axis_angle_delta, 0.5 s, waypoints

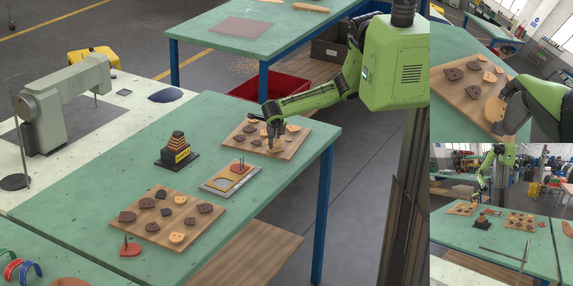R 264 -507 62, 0 -8 -100, -49 -87 7, 51, tips 15 12 124, 24 78 126, 6 78 125, -10 43 56. Base. Camera 821 1592 1283, -13 -86 -49, -99 16 -1

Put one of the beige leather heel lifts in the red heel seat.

position: 0.1 0.0 0.0; gripper: 3.6; thumb: 0.2 3.3 -0.7; index: -0.1 -1.7 -0.3; middle: -0.1 -1.7 -0.5; ring: 0.0 -0.1 0.1
base: -5.0 -0.5 12.4
